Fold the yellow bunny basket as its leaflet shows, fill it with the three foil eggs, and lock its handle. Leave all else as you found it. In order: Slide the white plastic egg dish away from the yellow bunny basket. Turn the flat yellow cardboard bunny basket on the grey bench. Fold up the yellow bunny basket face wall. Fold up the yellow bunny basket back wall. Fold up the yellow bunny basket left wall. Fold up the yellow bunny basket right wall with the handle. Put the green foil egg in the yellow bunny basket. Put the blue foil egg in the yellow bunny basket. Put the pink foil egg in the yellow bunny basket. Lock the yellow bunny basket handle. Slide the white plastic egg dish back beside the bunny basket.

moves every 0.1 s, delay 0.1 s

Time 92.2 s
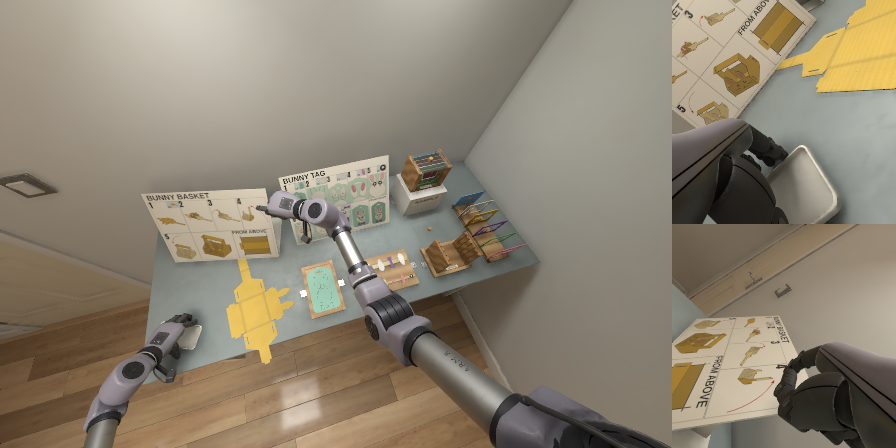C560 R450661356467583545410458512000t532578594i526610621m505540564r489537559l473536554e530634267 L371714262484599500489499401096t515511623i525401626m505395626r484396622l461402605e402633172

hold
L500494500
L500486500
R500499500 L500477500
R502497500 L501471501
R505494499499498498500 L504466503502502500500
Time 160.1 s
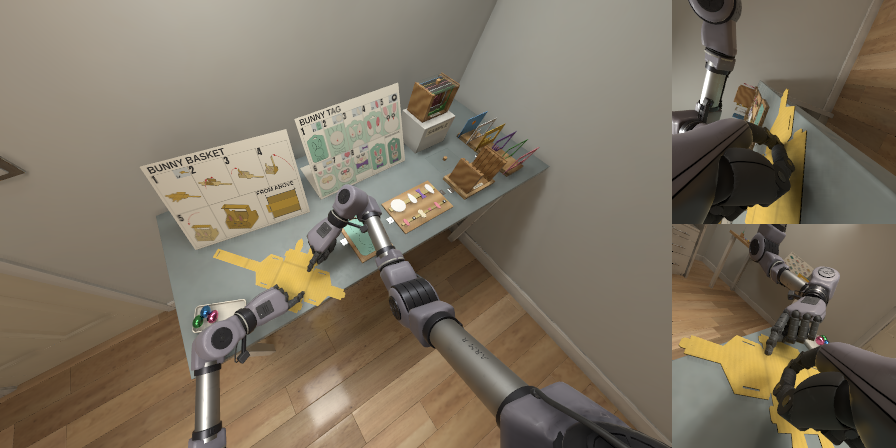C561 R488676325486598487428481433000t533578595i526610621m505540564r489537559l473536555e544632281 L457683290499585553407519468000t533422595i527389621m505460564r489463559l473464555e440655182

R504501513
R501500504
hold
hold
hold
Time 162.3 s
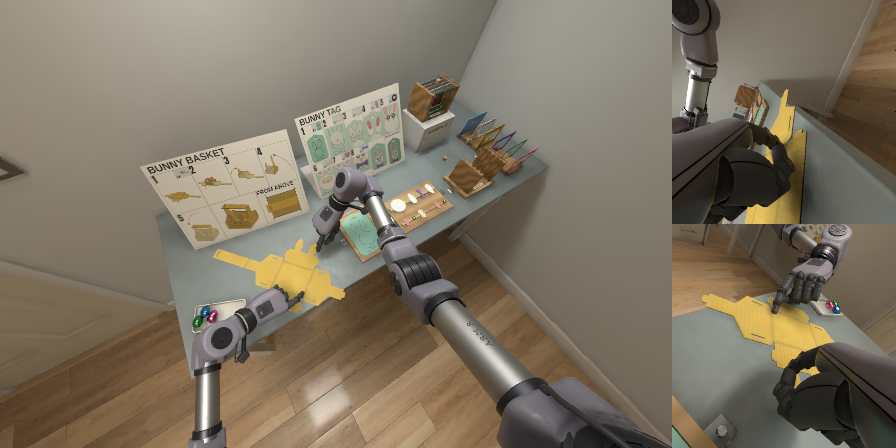C561 R495677337504600503426505433000t533578595i526610621m505540564r489537559l473536555e543622285 L458682286499585553407519469000t533422595i526390621m505460564r489463559l473464555e441653179

hold
hold
R499505499 L497506499499501503500
R498510497
R498509495 L497505499499501504500
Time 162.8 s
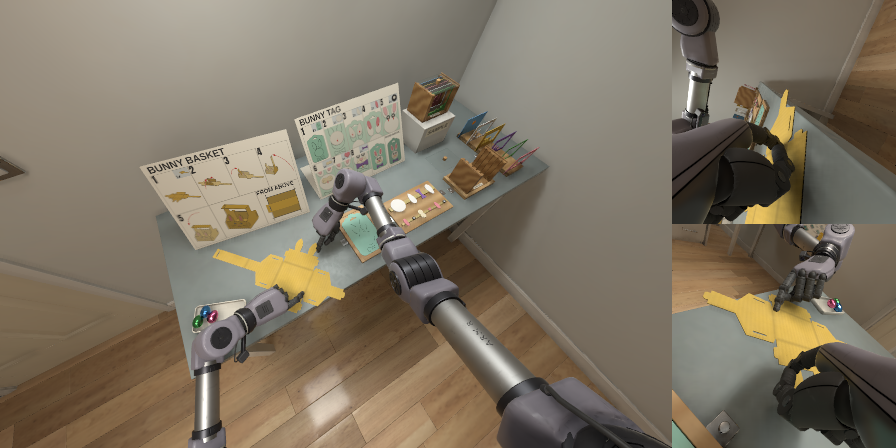C561 R495679337504600503426505433000t533578595i526610621m505540564r489537559l473536555e543623285 L458682287500585553407519470000t533422595i526390621m505460564r489463559l473464555e440653179

R498506493 L498505499
R497502492
R497502490
R498501492i500499500
R499501495
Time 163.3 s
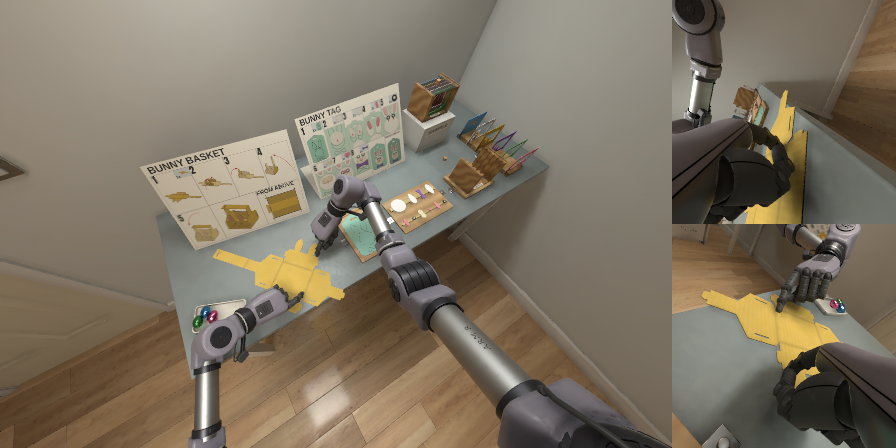C561 R494679334504600503425505434000t533578595i526607622m505540564r489537559l473536555e543626281 L458682287500585553406519470000t533422595i526391622m505460564r489463559l473464555e440654179

R499499497500500500500i500503499
R500496497 Li498515504
R500492496i501505498
R499490495498500502500i501506498
R498492494494500506500i501507497 Li499514504
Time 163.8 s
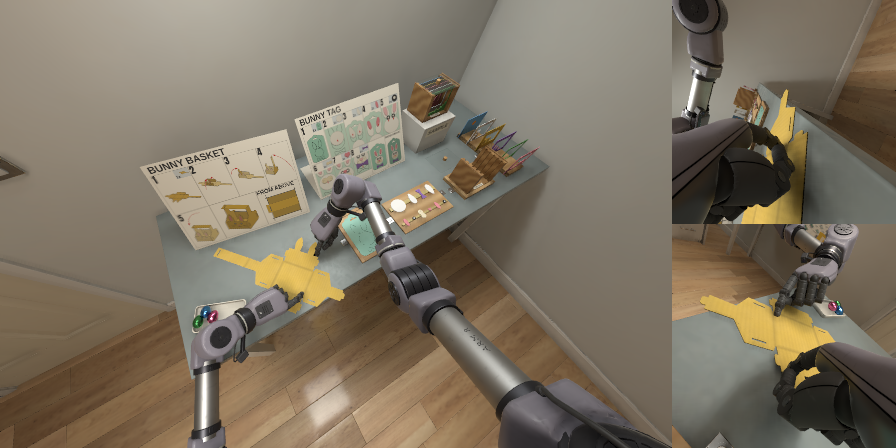C561 R493677333503600503425505434000t533578595i526605623m505540564r489537559l473536555e543627281 L458681286500585553406519470000t533422595i526391622m505460564r489463559l473464555e440654179

R499495492490499510500i501508497
R498498488489499511500 Li499513503
R496500484490500510500i501511496
R494502478494500506500i501512496 Li499512503
R492505472i501513495
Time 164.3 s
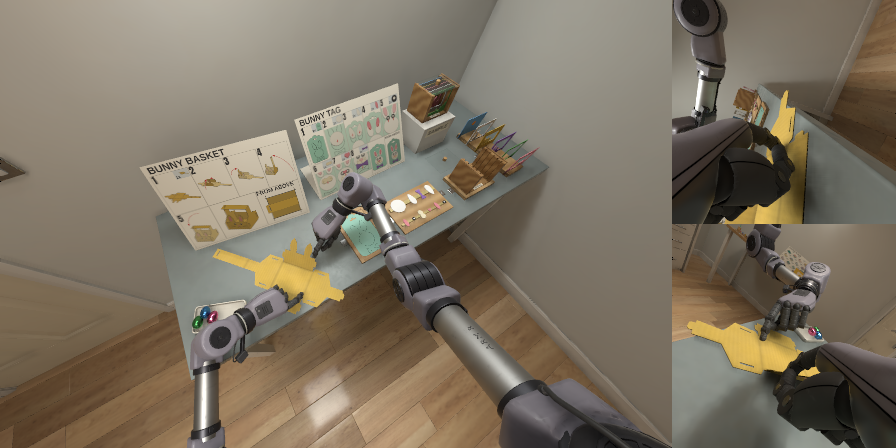C561 R492673327485598487426480435000t533578595i527611621m505540564r489537559l473536555e546628280 L458681286501585553406519471000t533422595i526393622m505460564r489463559l473464555e440653179

R490509471
R491508476 Li499510503
R493510479i500496502
R494514481i499495503
R496516486i499494503 Li499511503
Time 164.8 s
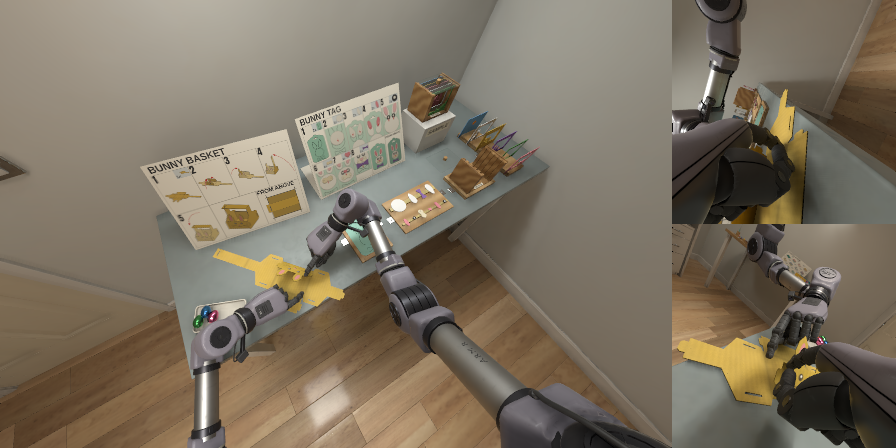C561 R487678314485598487426481435000t533578595i527618618m505540564r489537559l473536555e544637269 L457682286500585553406519470000t533422595i526391622m505460564r489463559l473464555e440653179

R497516490i499494503 Li499511503
R499510495i500497502
R500504498i500496502
Li499510503
Ri500496501
Ri500496501
hold
Ri500496501
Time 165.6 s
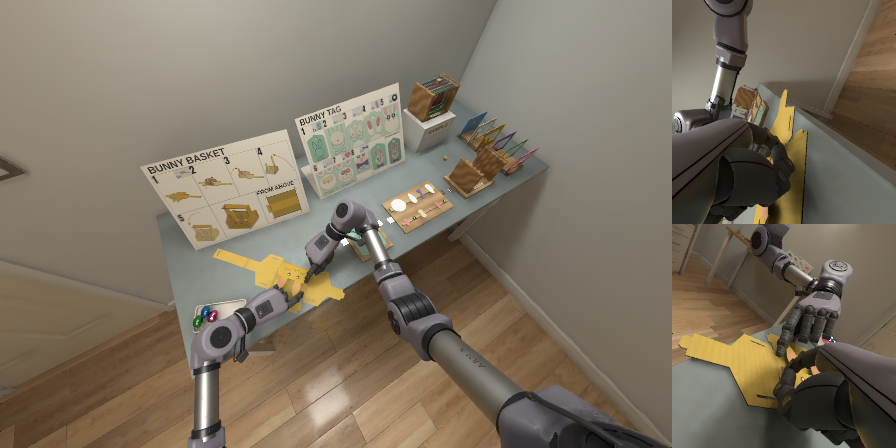C561 R486682312485598487427480435000t533578595i526611621m505540564r489537559l473536555e544639267 L457682286500585553406518470000t533422595i526390622m505460564r489463559l473464555e440653179

hold
Ri500496502 Li499509503
hold
R501500500
R501497501
R503489506
R504482512
R506484519i500499500
R508488523i500502499
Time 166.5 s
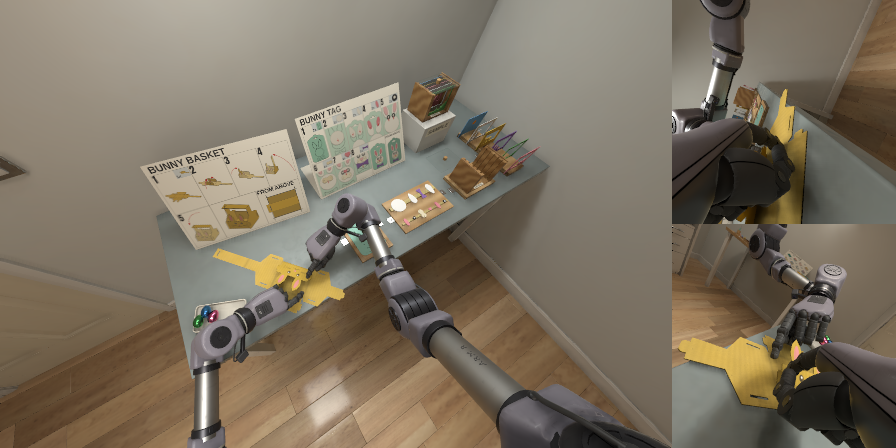C561 R487677314486598487426481435000t533578595i526608623m505540564r489537559l473536555e544637270 L457682286500585553406518470000t533422595i526390622m505460564r489463559l473464555e440653179

R508494524
R507499521 Li499509502
R505501512
R502500504
Ri500501500
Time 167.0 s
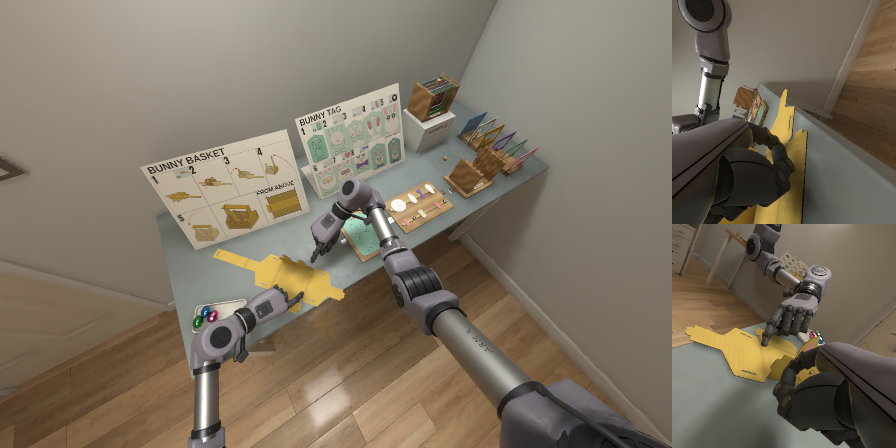C561 R491674326486598487427481435000t533578595i526609622m505540564r489537559l473536555e546629280 L457682287500585553406518470000t533422595i526391621m505460564r489463559l473464555e440653179

Li499509503
R500501499
hold
Li499509503
R501501499
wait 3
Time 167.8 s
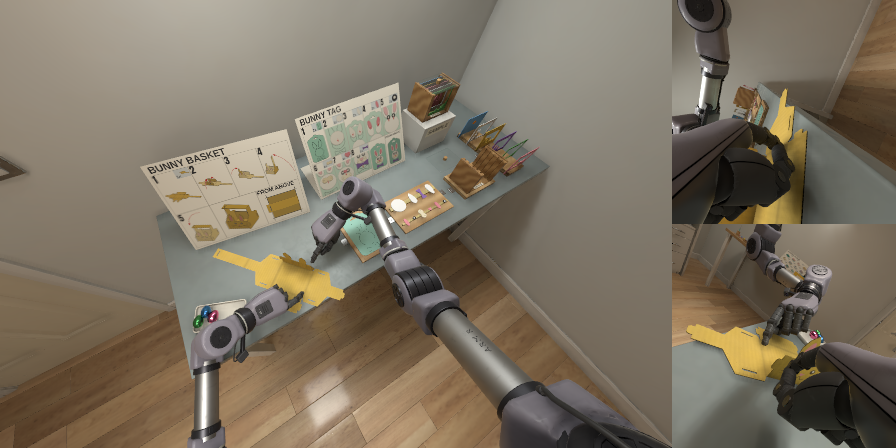C561 R491675326486598487427481435000t533578595i526610622m505540564r489537559l473536555e546629280 L457682287500585553406518470000t533422595i526390621m505460564r489463559l473464555e440653179

R502496503 L501498499i499508503
R504492505 L501491499
R507490501 L501486500499499502500
R508491495501501500500 L501485499498498501500i500497499
R509494489502502501500 L501489496497496500500i501493498
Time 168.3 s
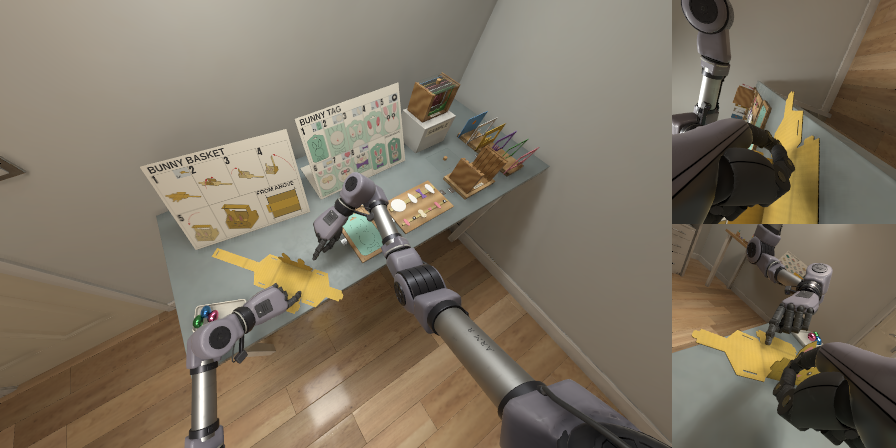C561 R494671326486598488426481435000t533578595i526610622m505540564r489537559l473536555e548630279 L458677286497586551407516468000t533422595i526397624m505460564r489463559l473464555e439653180

R509495485504503502500 L501492494496494498500i501493497
R509496482505505503500 L500494491494492498500
R508497481506506503500 L500494489493490498500
R506498482506506504500 L500495488492489497500i500499500
R505499483507506504500 L500496486491488496500
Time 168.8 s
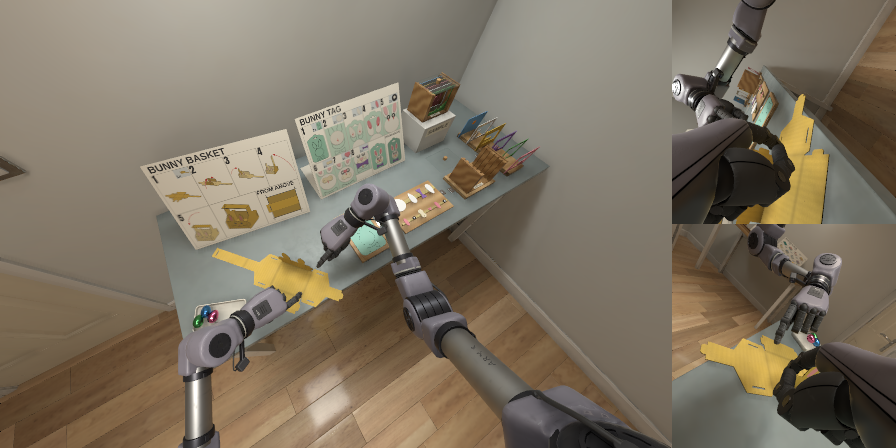C561 R497670322481598498422484439000t533578595i526610622m505540564r489537559l473536555e553641272 L457675285493591542413515453000t533422595i526390621m505460564r489463559l473464555e439654181

R504500484507507504500 L499497486491487497500
R502501485507507504500 L499498486491487497500
R501502486507507504500 L500498486491488497500
R501503488507507504500 L499499485491488497500
R500504489507507505500 L499500485492487497500
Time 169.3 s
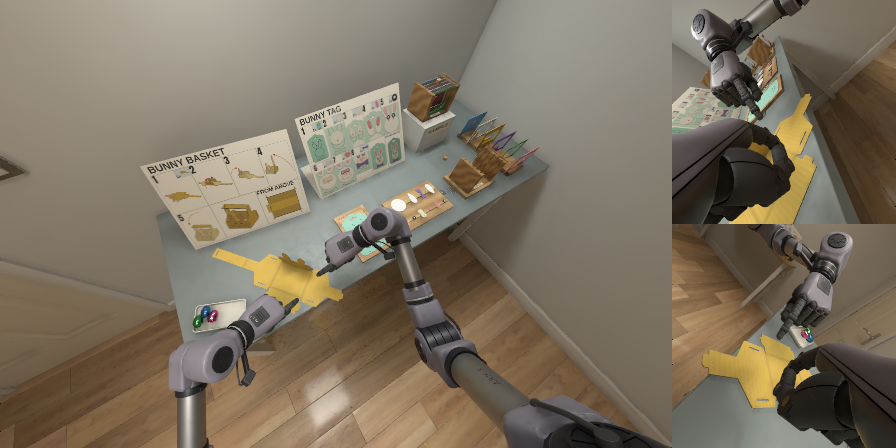C561 R498670313474595517415486449000t533578595i526610622m505540564r489537559l473536555e561651254 L456673275492597522429510430000t533422595i526390621m505460564r489463559l473464555e437653175

R498504490507507505500 L500500485491487497500
R497505492508507504500 L500501485491488497500
R496506495508507504500 L499502486491488497500
R495509497507507504500 L498504486491487497500
R493511500507507504500 L499505486492488497500
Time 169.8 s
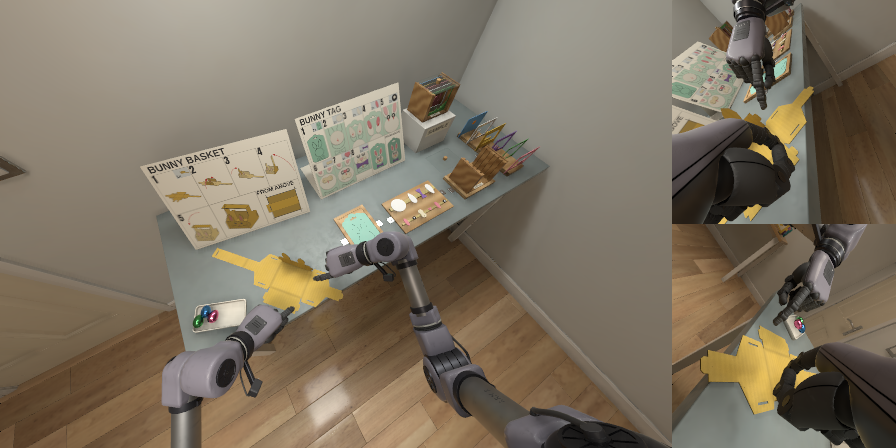C561 R496673310470589533410485459000t533578595i526610622m505540564r489537559l473536555e564655240 L456674266495600503449500414000t533422595i526390621m505460564r489463559l473464555e436652170

R491513506506505503500 L499506488493490497500
R489513511504504502500 L499507490495493498500
R490510512503502501500 L499506495
R494507508 L500504498499499500500
R498504504 L501503499
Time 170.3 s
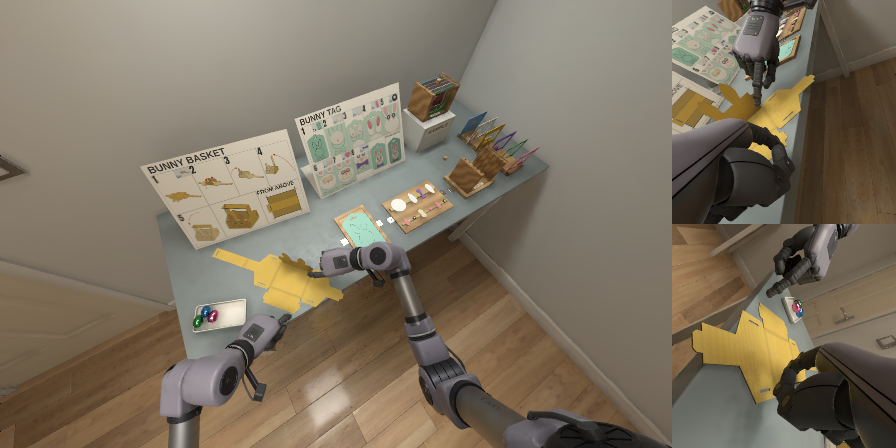C561 R493677311470586542408485464000t533578595i526610622m505540564r489537559l473536555e561654233 L456676258498600496458495409000t533422595i526390621m505460564r489463559l473464555e436649164

hold
hold
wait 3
R500499501
hold
hold
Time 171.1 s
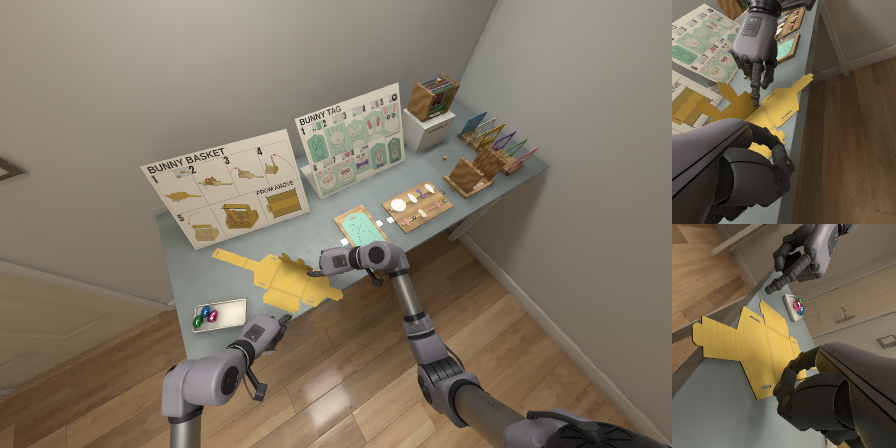C561 R491679316469586542408485463000t533578595i526610622m505540564r489537559l473536555e560655238 L456678261498600495459495409000t533422595i526390621m505460564r489463559l473464555e437651167

hold
R499506499500501501500 L499502500
R498511498 L498504500
R499512498 L497507500500501500500
R501510500 L497509501
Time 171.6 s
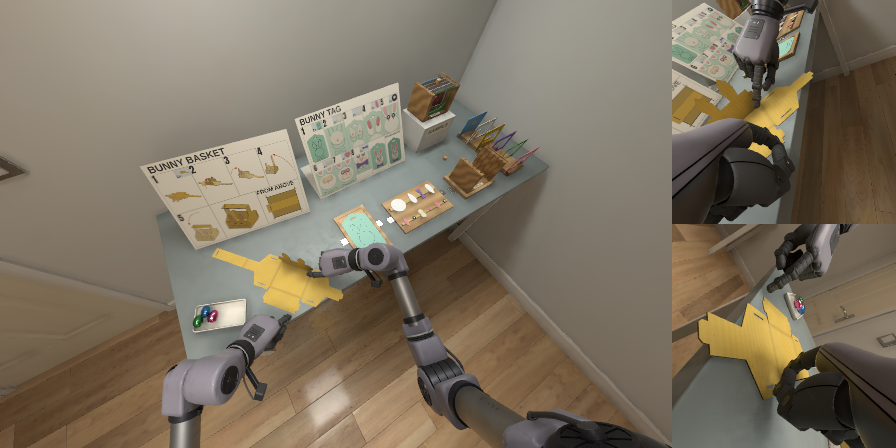C561 R491682315469585542408484464000t533578595i526610622m505540564r489537559l473536555e560656237 L455679261498600495459495409000t533422595i526390621m505460564r489463559l473464555e436651167

R501506501i500501499 L500506505
R501505500i500498500 L503503508
L503502509
Ri500496502 L502501506
L501501504
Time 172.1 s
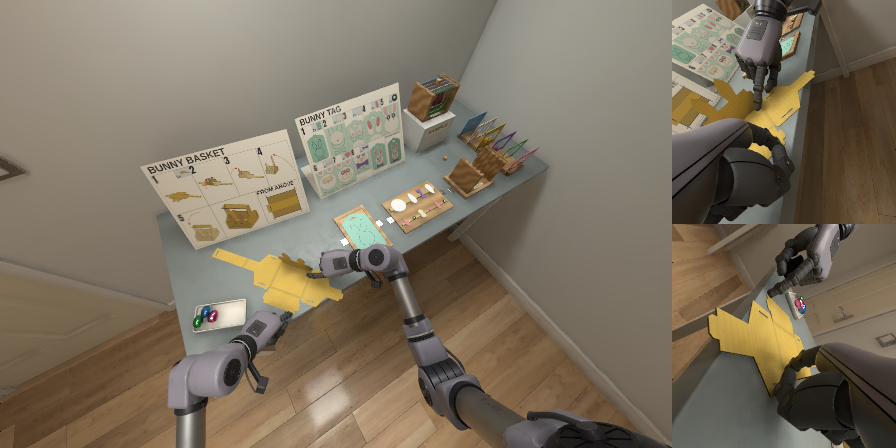C561 R491683315468585542408482464000t533578595i527613620m505540564r489537559l473536555e560656237 L456681265498600496458496409000t533422595i526394623m505460564r489463559l473464555e439652169

Ri500496502 L500499502
Ri500495502 L500496502i501494498
L500492503500500500500
L500490504503500499500i501493497
Ri499494502 L501491505507499497500i501492497
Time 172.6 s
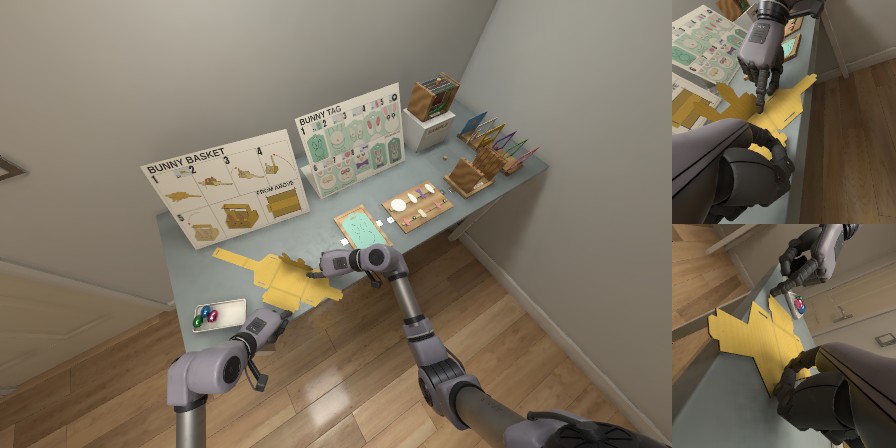C561 R491683316467585542408482464000t533578595i527612621m505540564r489537559l473536555e560656237 L456678266499600497458497409000t533422595i526395623m505460564r489463559l473464555e438652171

L503494507511500495500i501491497
Ri499494502 L504496509514500494500i501489496
R501505499 L505498514512499494500i501488496
L506499518507499496500i501490496
L508498521504500498500
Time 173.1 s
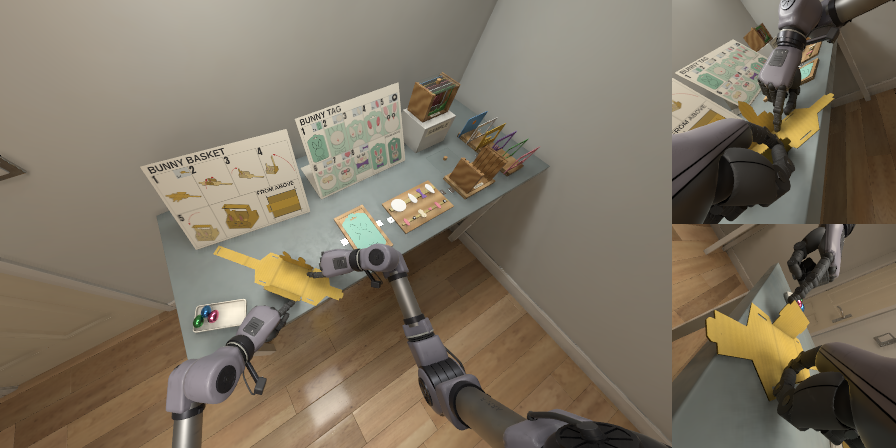C561 R492682312467585542408482465000t533578595i526610621m505540564r489537559l473536555e561654233 L459675270508598516458518411000t533422595i527386620m505460564r489463559l473464555e438650164

L508500522
L508503521
L507507520i500499499
L506513517
L505516514i500501500
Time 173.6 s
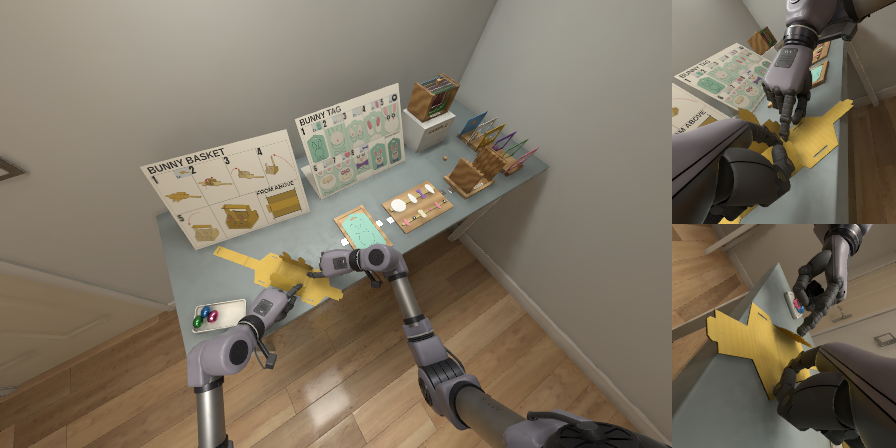C561 R492682312467585542408482465000t533578595i527611621m505540564r489537559l473536555e560654233 L463678281509598517458519411000t533422595i527384619m505460564r489463559l473464555e449654175

L503514508
L501510503
Li500501501
L501502500
Ri499494502 Li500503502
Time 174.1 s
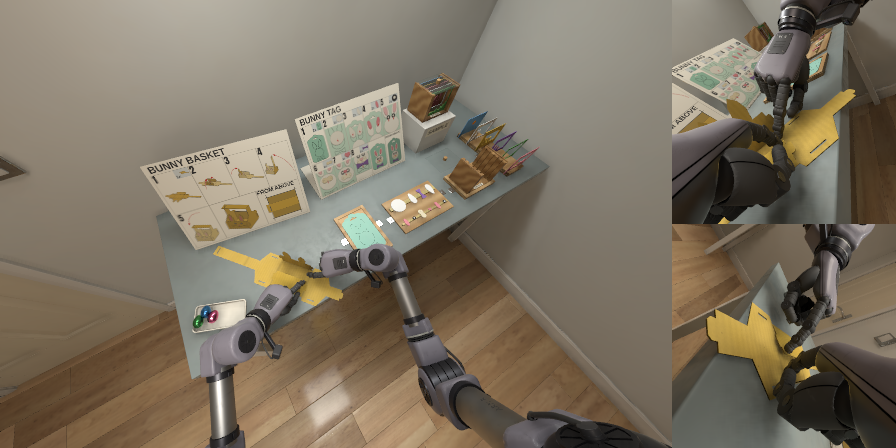C561 R492682312467585542408482465000t533578595i526611621m505540564r489537559l473536555e560654233 L464682284509598518458520411000t533422595i527385619m505460564r489463559l473464555e452654177

Li499505502
Li499505502
hold
Li499505502
hold
Li499505502
hold
L499500498
L499498497
Ri499493502 L498490492i500504501
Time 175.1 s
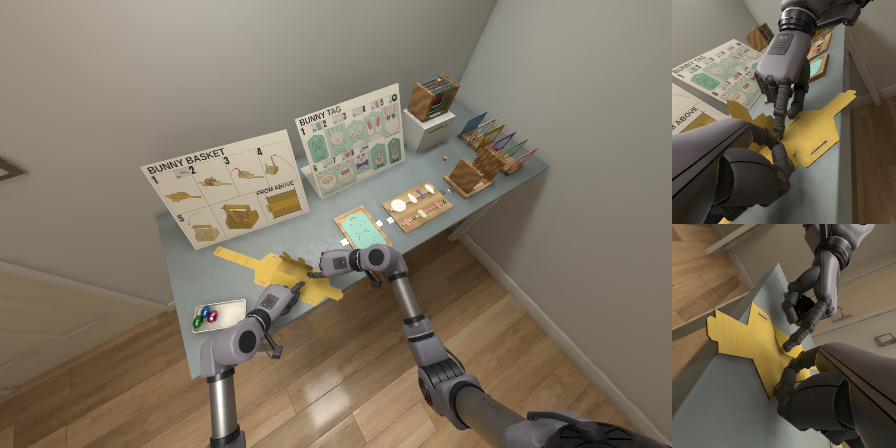C561 R492682312467585542408482465000t533578595i527611621m505540564r489537559l473536555e560654233 L464682284509598518458520411000t533422595i526391622m505460564r489463559l473464555e451654176

L496482487
L493483480
L492488476i500497499
L492494475
Ri499493503 L493499478i500497499
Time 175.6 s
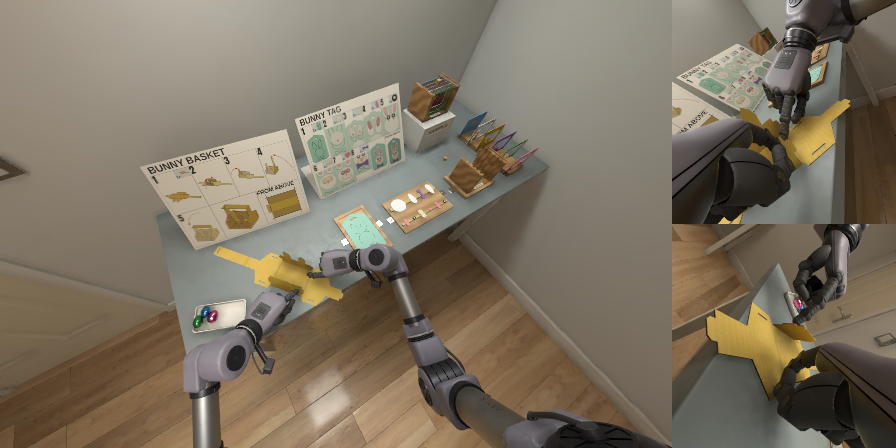C561 R492682312467585542408482465000t533578595i526610621m505540564r489537559l473536555e560654233 L461674274508598518458520411000t533422595i526392622m505460564r489463559l473464555e441651167

L496501486
hold
Li500499500
hold
Ri499494502
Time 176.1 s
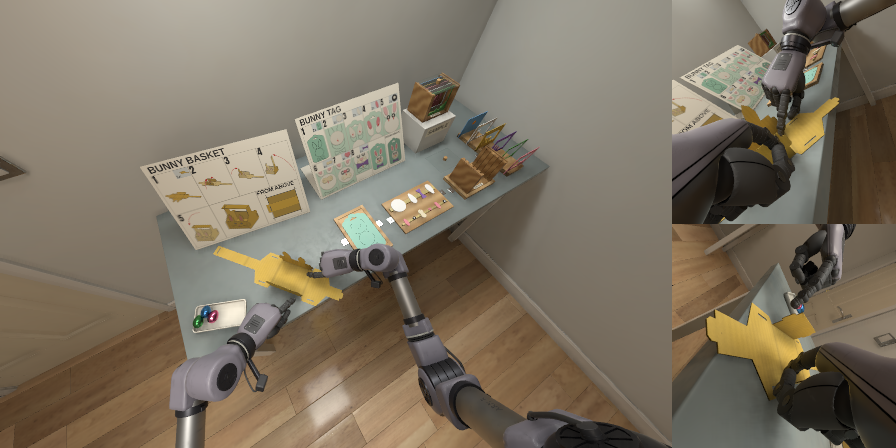C561 R492682312467585542408482465000t533578595i526610622m505540564r489537559l473536555e560654233 L459674270509598518458519411000t533422595i526390621m505460564r489463559l473464555e438649163

hold
L500501499
L499501498
hold
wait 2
R500497497 L499495496
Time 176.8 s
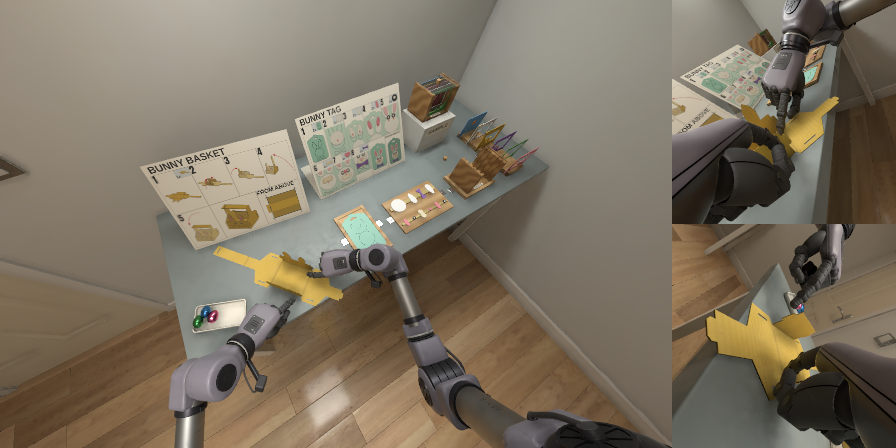C561 R492682312467585542408482465000t533578595i526610622m505540564r489537559l473536555e560654233 L459675269509598517458519411000t533422595i526390622m505460564r489463559l473464555e437649163

R500490495500500497500 L498489493
R502485490i500496501 L497482495500502501500
R506484485499501498500i500503499 L497478501501506503500
R508488484497502497500i501505498 L498479506503510504500
R509492485496502497500i501505498 L499482509504513505500
